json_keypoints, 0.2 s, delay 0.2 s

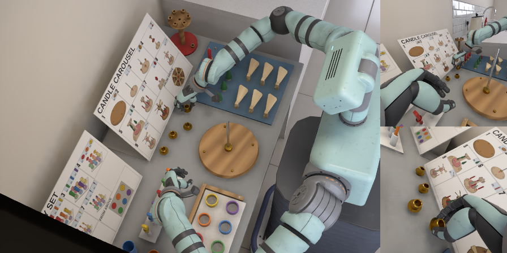R 552 -103 849, 0 0 -100, 84 54 0, 14, tips 13 25 104, 18 51 105, 4 51 105. L 425 198 991, -34 -51 -79, -84 55 1, 16, tips 13 -25 105, 18 -54 105, 3 -53 105. Base. Camera 105 699 2453, 23 -41 -89, -93 -35 -8
{"right": {"points": [551.8, -103.0, 968.7, 537.7, -112.5, 848.7, 566.5, -94.0, 848.7], "thumb": [12.7, 24.5, 104.3], "index": [18.2, 51.2, 105.2], "middle": [3.7, 51.3, 104.9]}, "left": {"points": [465.3, 259.4, 1085.5, 409.4, 207.9, 990.9, 439.7, 188.1, 990.6], "thumb": [12.8, -24.8, 104.8], "index": [17.7, -53.7, 105.3], "middle": [3.3, -53.5, 105.0]}, "base": [0.0, 0.0, 0.000]}

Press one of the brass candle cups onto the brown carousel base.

{"right": {"points": [464.7, -95.3, 1019.1, 460.2, -102.1, 899.0, 470.8, -85.0, 899.3], "thumb": [13.7, 37.5, 100.3], "index": [16.9, 41.2, 102.5], "middle": [3.7, 47.3, 103.0]}, "left": {"points": [464.9, 259.2, 1085.7, 408.9, 207.8, 991.0, 439.5, 187.9, 990.8], "index": [17.7, -53.1, 105.8], "middle": [3.3, -53.4, 104.9]}, "base": [0.1, 0.0, 0.000]}
